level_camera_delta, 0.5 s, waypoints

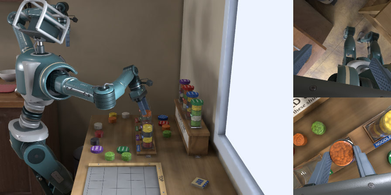R 7 603 1650, 37 92 -10, -29 1 -96, 42. L -487 347 2110, 0 100 0, 52 0 -85, 110. Base. Camera 761, 1 31 95, 100 -2 0

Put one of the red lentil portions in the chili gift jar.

R500500500500500500514
